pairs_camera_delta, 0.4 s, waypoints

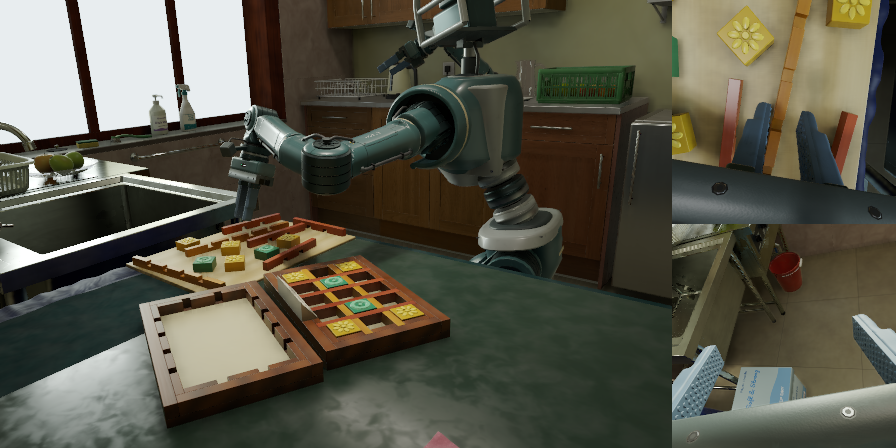R 169 -503 1724, -78 43 45, 41 -18 89, 110. L -206 -22 1179, -21 97 8, -66 -20 72, 24. Base. Camera 391, -4 -95 -30

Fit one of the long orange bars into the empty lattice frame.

R: position x=+0 y=+0 z=+0 | L: position x=-7 y=+32 z=+1 rotation rx=+0.0 ry=+0.1 rz=+0.0 | base forward=+0 left=+0 turn_left=+0.0
